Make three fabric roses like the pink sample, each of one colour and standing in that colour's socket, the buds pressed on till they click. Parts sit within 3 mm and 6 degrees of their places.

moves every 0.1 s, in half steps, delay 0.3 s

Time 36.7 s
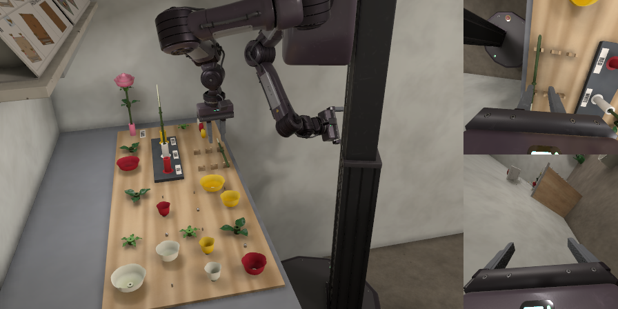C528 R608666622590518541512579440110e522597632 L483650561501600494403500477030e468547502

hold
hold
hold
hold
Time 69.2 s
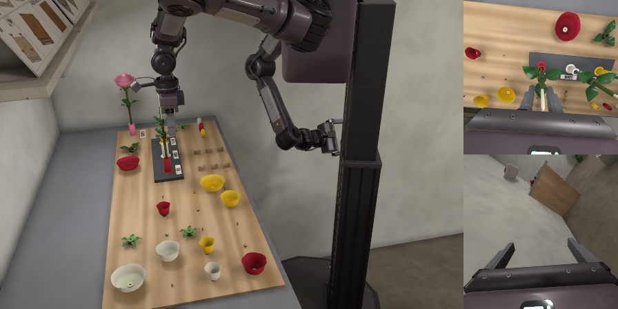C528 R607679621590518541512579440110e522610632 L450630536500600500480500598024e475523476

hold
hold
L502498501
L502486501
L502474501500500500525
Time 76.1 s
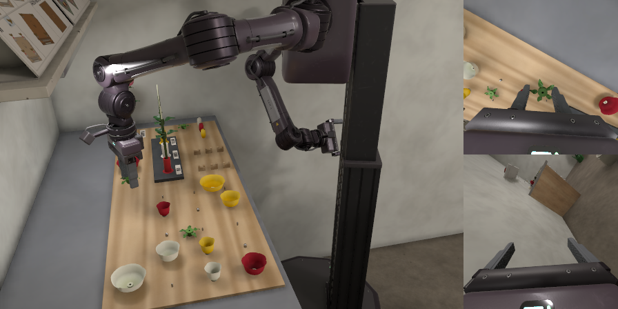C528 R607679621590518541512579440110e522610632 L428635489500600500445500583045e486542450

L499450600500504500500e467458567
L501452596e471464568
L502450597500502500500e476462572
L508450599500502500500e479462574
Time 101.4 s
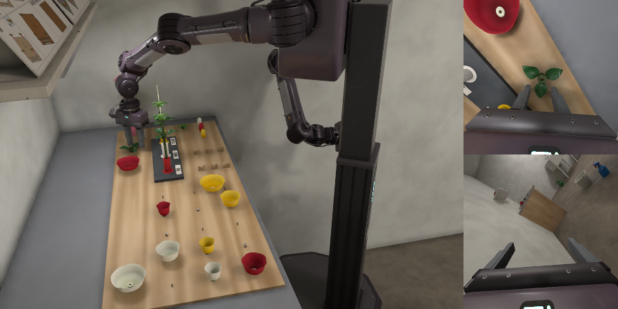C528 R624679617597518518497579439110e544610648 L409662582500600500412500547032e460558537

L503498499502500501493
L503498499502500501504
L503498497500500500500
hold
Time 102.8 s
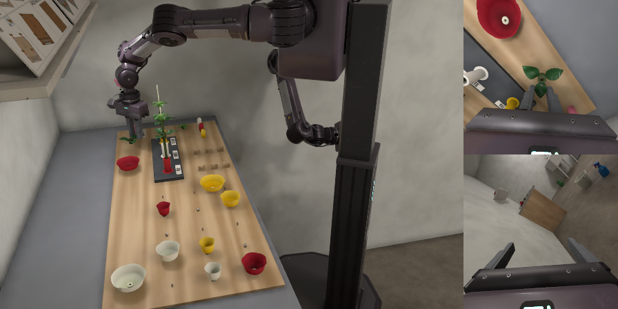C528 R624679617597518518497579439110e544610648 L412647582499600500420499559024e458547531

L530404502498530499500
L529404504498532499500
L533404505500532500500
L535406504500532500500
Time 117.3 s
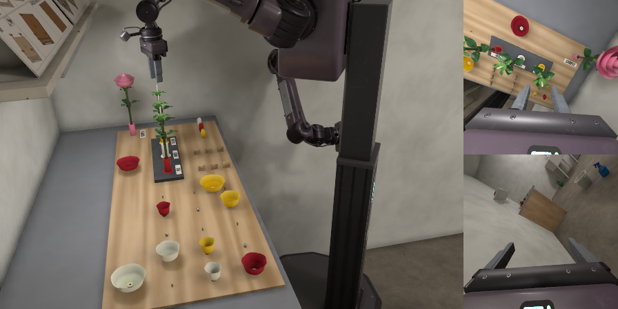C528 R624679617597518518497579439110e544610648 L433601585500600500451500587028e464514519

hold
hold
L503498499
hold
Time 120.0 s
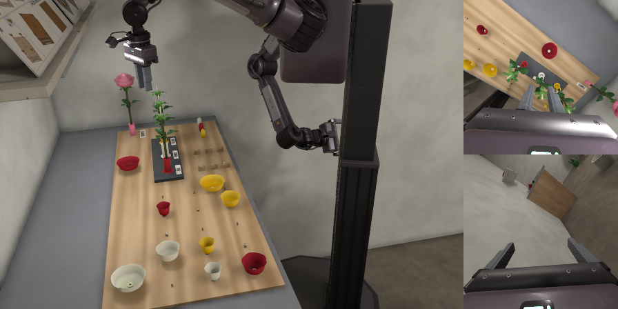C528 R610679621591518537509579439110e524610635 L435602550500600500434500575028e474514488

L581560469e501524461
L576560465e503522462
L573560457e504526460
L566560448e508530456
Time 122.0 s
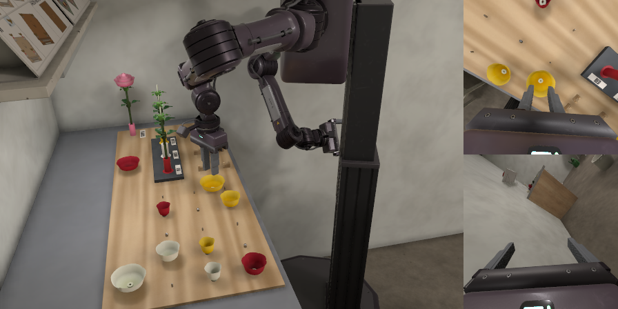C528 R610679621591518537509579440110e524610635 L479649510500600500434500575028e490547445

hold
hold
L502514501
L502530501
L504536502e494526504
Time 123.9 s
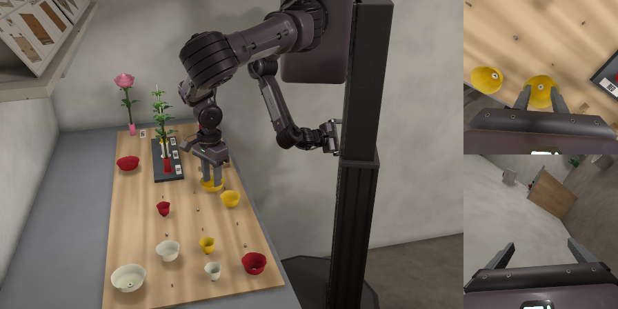C528 R610679621591518537509579440110e524610635 L479660510500600500434500575040e488552447

L491444572
L489442587
L489442591e445470579
L487442592e451456585
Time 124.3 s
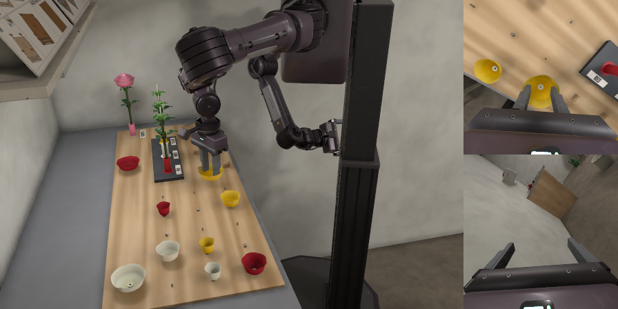C528 R610679620591518537509579440110e524610635 L478650518499600500434500575040e481549454

L485442591e460444589
L482442588e472434590
L474442587e483438586
L467442584e493440582
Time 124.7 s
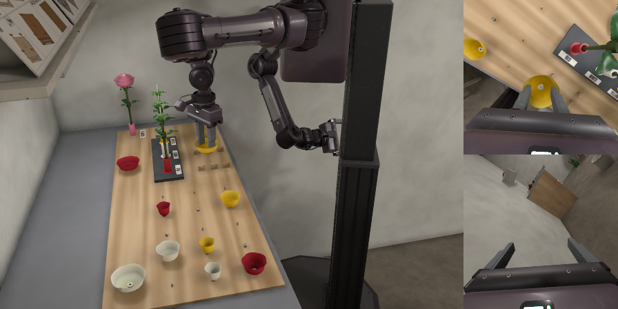C528 R610679621591518537509579440110e524610635 L474636540500600500434500575040e470540473

L462442579e499448574
L457442575e501464568
L452442573e507462566
L445442568e515456567
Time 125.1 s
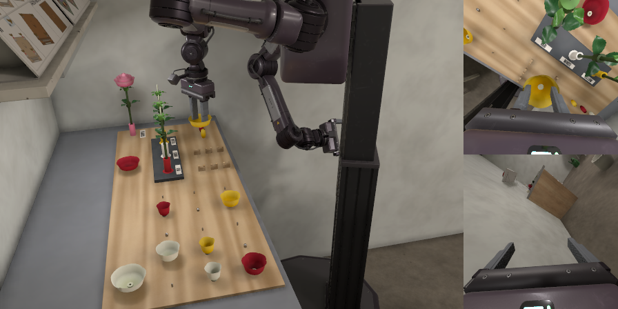C528 R610679621591518537509579439110e524610635 L466623559500600499434500575040e468526491

L440444566e517464568
L438444565e516478570
L439446561e517482572
L441452557e527478579
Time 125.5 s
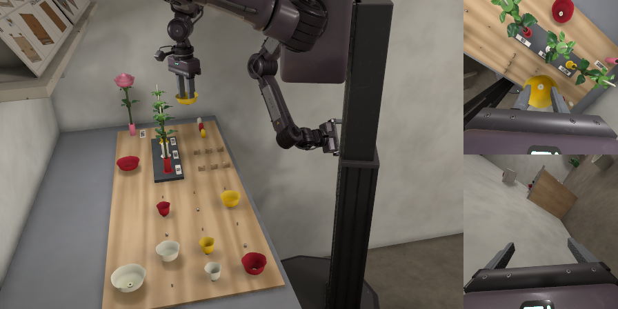C528 R610679621591518537509579439110e524610635 L456612572500600499434500575040e470518506

L448464550e527486575
L462476538e520500561
L478496521502500501500
L491514505
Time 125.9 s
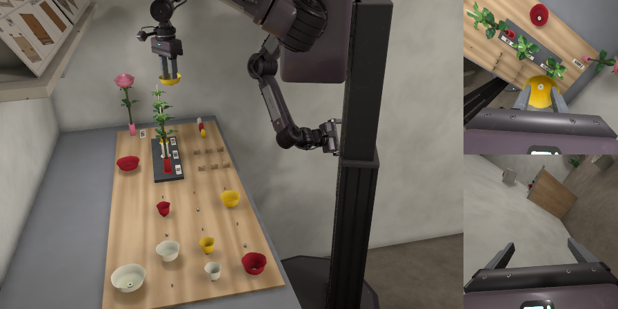C528 R610679621591518537509579439110e524610635 L440601587500600499434501575040e475514522

hold
hold
hold
hold
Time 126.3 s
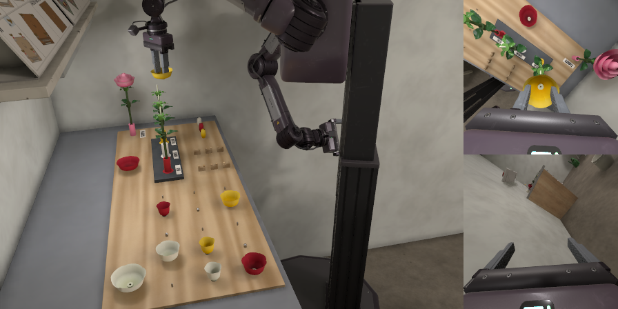C528 R610679621591518537509579439110e524610635 L437602591500600500434500575040e476515527

L503500499
hold
L502500494
L501500492
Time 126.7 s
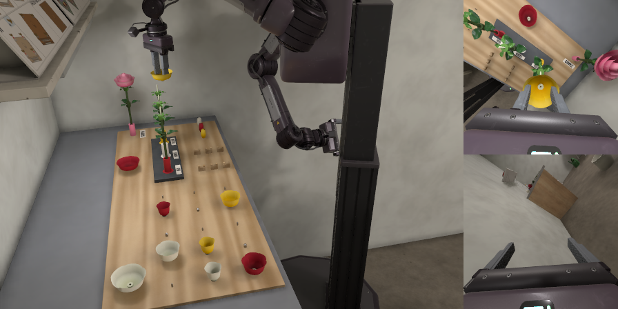C528 R610679621591518537509579439110e524610635 L437602591500600500434500575040e476515527

hold
hold
hold
hold
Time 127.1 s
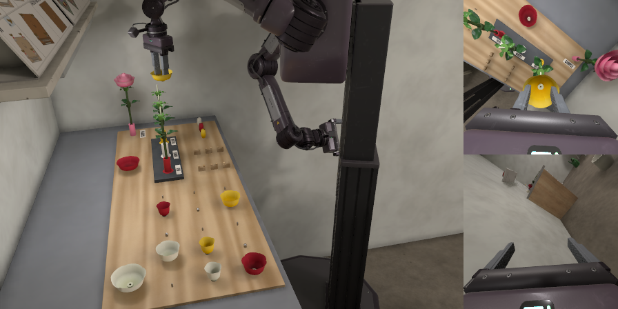C528 R610679621591518537509579439110e524610635 L437602590500600500434500575040e476515526

L498500495
L495500491
L494500489
L494498489
L494498489
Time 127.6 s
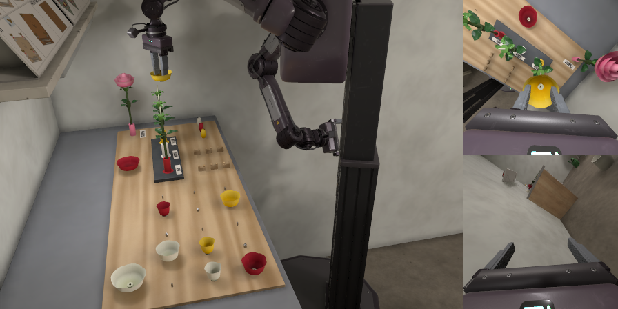C528 R610679621591518537509579439110e524610635 L436602589500600500434500575040e476516526

L494498489
L494498489
L496500490
L496500490
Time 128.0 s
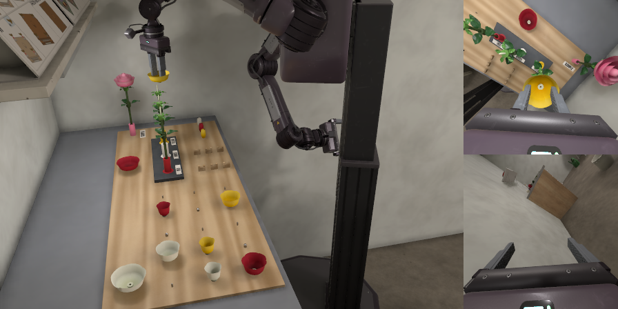C528 R610679621591518537509579439110e524610635 L434602587500600500434500575040e475516525

L497504492
L500506496
L501510498
L503510497
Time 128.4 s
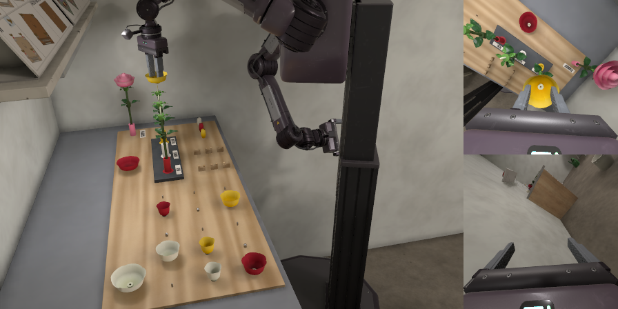C528 R610679621591518537509579439110e524610635 L433603586500600500434500575040e475516524

L503510497
L503510499
L503510499
L501510498
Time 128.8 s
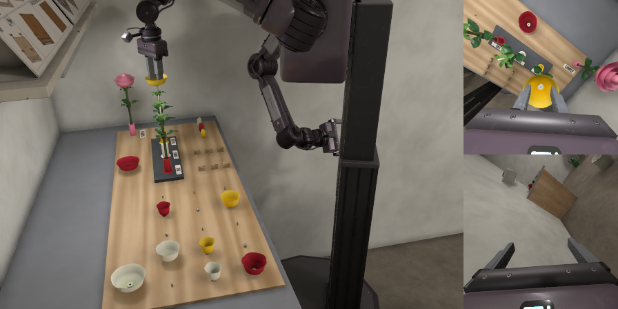C528 R610679621591518537509579439110e524610635 L433605586500600500434500575040e474517524

L502510496
L503510497
L503510497
L503510499
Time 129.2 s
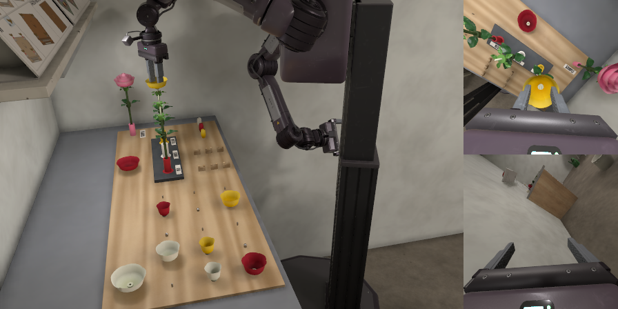C528 R610679621591518537509579439110e524610635 L433608586500600500434500575040e474519524

hold
L502500496
hold
hold
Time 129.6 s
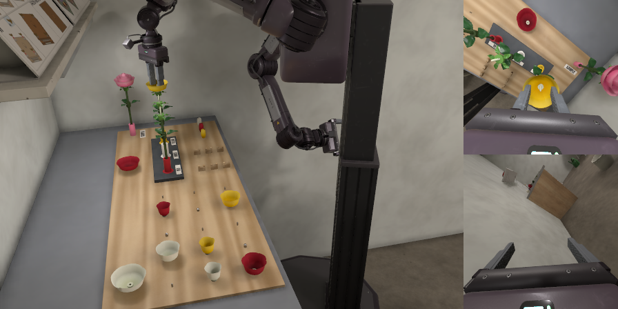C528 R610679621591518537509579439110e524610635 L433610586500600500434500575040e473520524

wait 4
L503498497
hold
hold
hold
L502498496500500500490
L502498496500500500490
L503498497500500500490
L503498499500500500495
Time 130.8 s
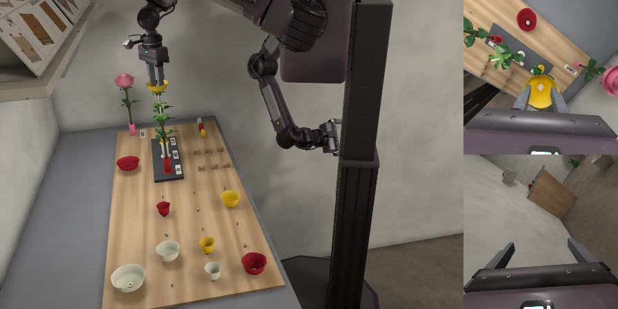C528 R610679621591518537509579439110e524610635 L433610586500600500434500575040e473520524

L503494499
L502482496
L502472494
L502472490
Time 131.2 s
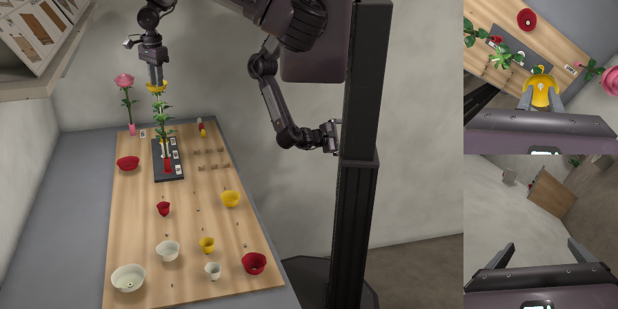C528 R610679621591518537509579439110e524610635 L433609586500600500434500575028e473519524

L501478477
L495486450
L489496424e493486440
L487504403e493486423
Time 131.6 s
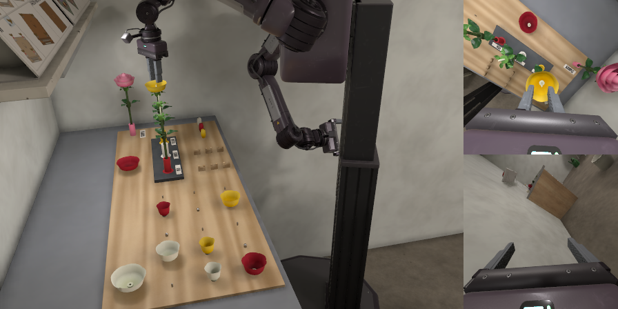C528 R610679621591518537509579439110e524610635 L433603583500600500434500575028e474516522

L487508392
L486510390
L486510390
L487512392
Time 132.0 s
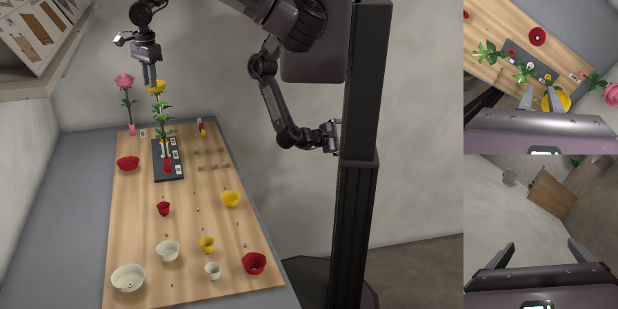C528 R610679621591518537509579439110e524610635 L430604565500600500434500575028e473513505

L486512394
L489514393
L491516394e511520429
L493518393e515522430
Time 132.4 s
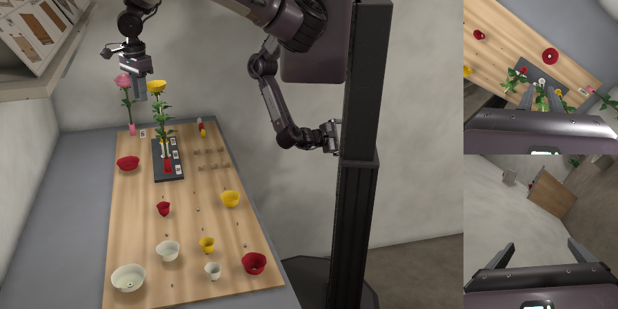C528 R610679621591518537509579440110e524610635 L426608538500600500434500575028e474514486

L495520394e519520434
L497520394e519530434
L501522396e522530438
L503524397
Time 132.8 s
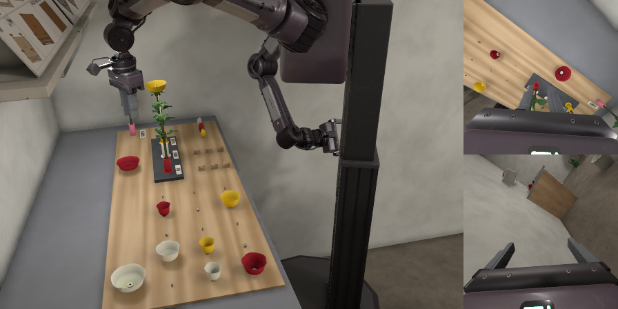C528 R610679621591518537509579440110e524610635 L425612517500600500434500575028e478518470

L505526396e528532445
L507526397e530536445
L511530398e532536451
L514532400e533540453
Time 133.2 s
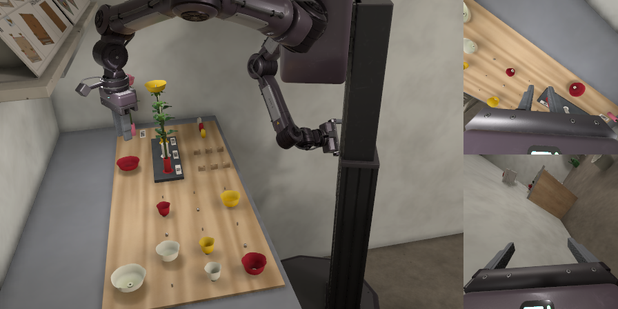C528 R610679621591518537509579440110e524610635 L425617494500600500434500575028e485525456

L516532400
L515532402e533536464
L518536401e530534469
L523536401e529534473
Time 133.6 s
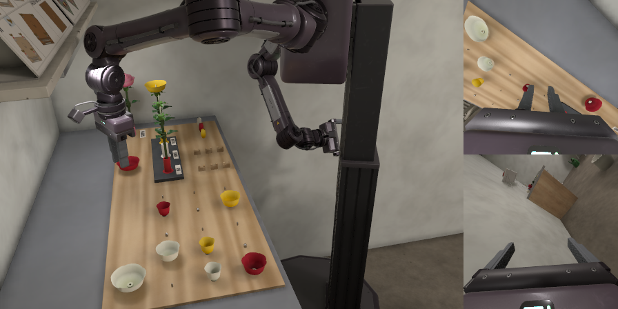C528 R610679620591518537509579440110e524610635 L427624471500600500434500575028e493533444

L522536403e527534477
L522538403e526538479
L521538405e519530486
L521538409
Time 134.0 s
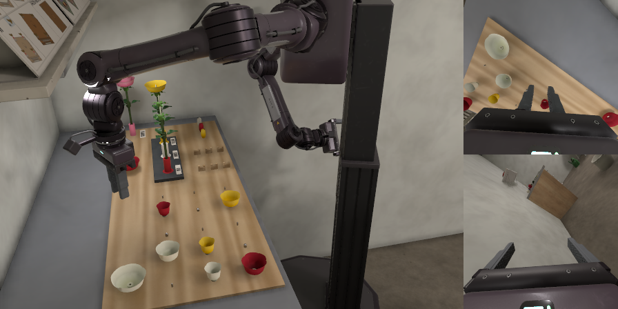C528 R610679620591518537509579440110e524610635 L432634446500600500434500575028e501541438

L519536415
L519534419
L517532429e495522502
L514530447
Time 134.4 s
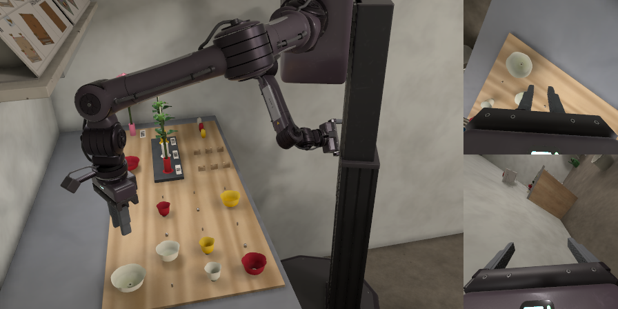C528 R610679620591518537509579440110e524610635 L436642428500600500434500575028e505546435

L510524465
L504508486
hold
hold
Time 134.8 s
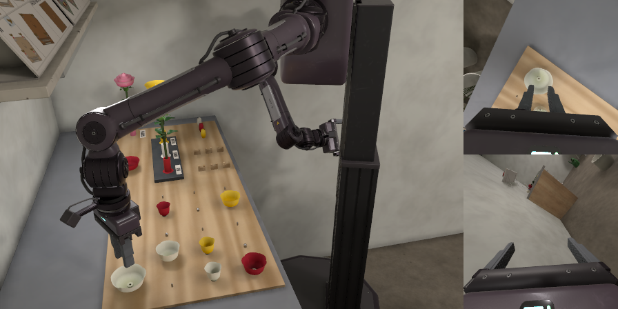C528 R610679620591518537509579440110e524610635 L438649415500600500434500575028e504549436

hold
L502498501
hold
L504512502
L507526505
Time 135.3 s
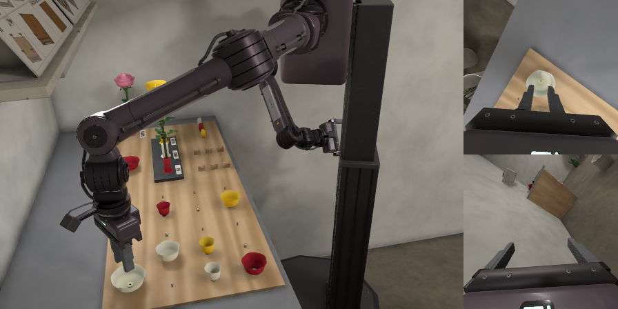C528 R610679621591518537509579440110e524610635 L439649415500600500434500575028e504549435

L507532505
L505530504
L503528503
L501524503500500500513
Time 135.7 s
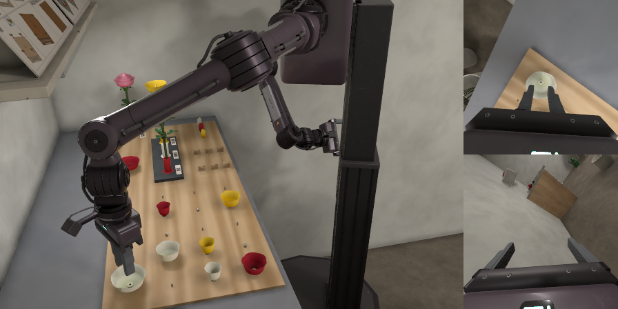C528 R610679620591518537509579440110e524610635 L439654415500600500434500575028e503551436

L504514502
L504504502
hold
hold
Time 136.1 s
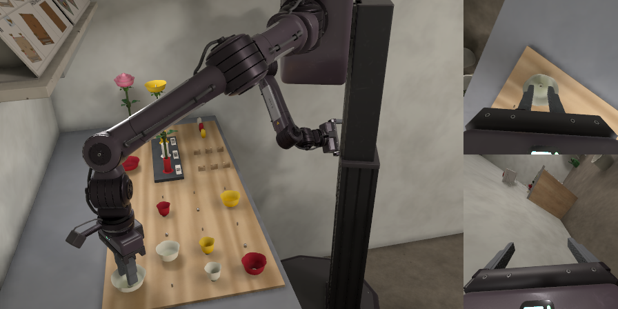C528 R610679620591518537509579440110e524610635 L439660416500600500434500575028e500552438

hold
hold
hold
hold
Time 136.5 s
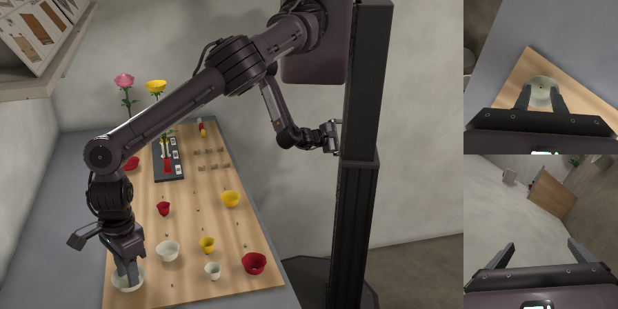C528 R610679621591518537509579440110e524610635 L439660416500600500434500575039e500553437

hold
L503496503
L504496506
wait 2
L502494501
L501484503
L502474510
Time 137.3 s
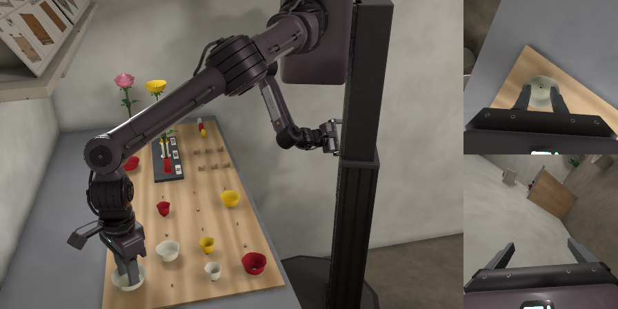C528 R610679621591518537509579440110e524610635 L439660416500600500434500575039e501552437

L501464529
L498458551
L496452576
L493448593
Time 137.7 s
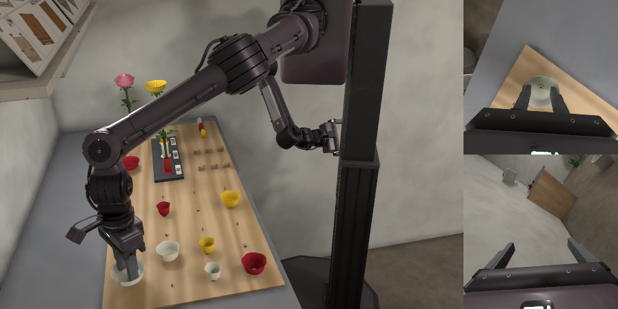C528 R610679620591518537509579440110e524610635 L439655419500600500434500575039e503551436

L493446599
L493446599
L493448597
L493450599
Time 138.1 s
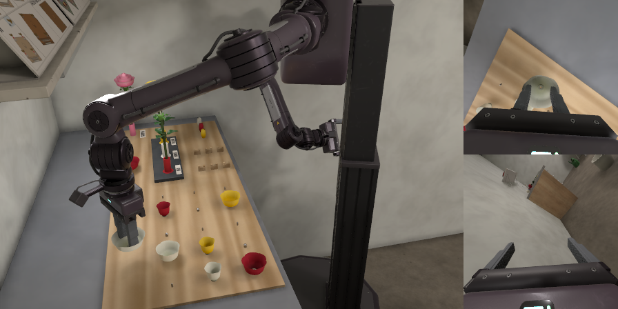C528 R610679621591518537509579440110e524610635 L437644437500600500434500575039e506549435

L494450600
L492448601e465478522
L492450601e460468527
L494450602e454454537
